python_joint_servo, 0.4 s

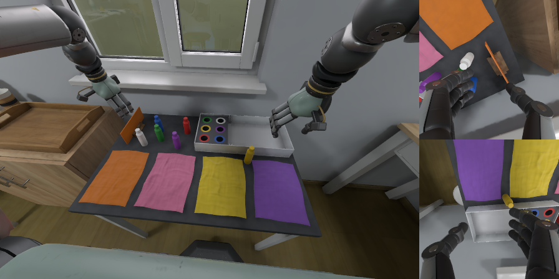R joints 148 39 -128 119 -69 30 74, 482 -216 252, 15 0 -99, 1 100 0, 75, tips 0 -49 145, 23 44 146, 0 44 146, -23 44 146. L joints 130 45 -137 77 -73 27 -8, 617 435 190, 13 -1 -99, 57 82 6, 59, tips 0 40 145, 23 -36 147, 0 -36 147, -23 -36 147. Torso joints 605. Base. Head 5 48. Camera 133 8 570, 66 6 -75, 9 -100 0
right.servo_j([2.589, 0.673, -2.240, 2.082, -1.197, 0.530, 1.291])
right.gripper.move(0.075)
right.move_thumb(0.000, -0.049, 0.145)
right.move_index(0.023, 0.044, 0.146)
right.move_middle(0.000, 0.044, 0.146)
right.move_ring(-0.023, 0.044, 0.146)
left.servo_j([2.274, 0.792, -2.382, 1.342, -1.277, 0.475, -0.147])
left.gripper.move(0.059)
left.move_thumb(0.000, 0.040, 0.145)
left.move_index(0.023, -0.036, 0.147)
left.move_middle(0.000, -0.036, 0.147)
left.move_ring(-0.023, -0.036, 0.147)
torso.move(0.605)
base.move(0.000, 0.000, 0.000)
head.move(0.086, 0.838)

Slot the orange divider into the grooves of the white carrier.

right.servo_j([2.589, 0.737, -2.255, 2.137, -1.207, 0.477, 1.280])
right.gripper.move(0.066)
right.move_thumb(0.000, -0.043, 0.145)
right.move_index(0.023, 0.040, 0.146)
right.move_middle(0.000, 0.040, 0.146)
right.move_ring(-0.023, 0.040, 0.146)
left.servo_j([2.161, 0.785, -2.329, 1.247, -1.238, 0.426, 0.110])
left.gripper.move(0.046)
left.move_thumb(0.000, 0.030, 0.144)
left.move_index(0.023, -0.031, 0.146)
left.move_middle(0.000, -0.031, 0.146)
left.move_ring(-0.023, -0.031, 0.146)
base.move(0.000, 0.000, -0.001)
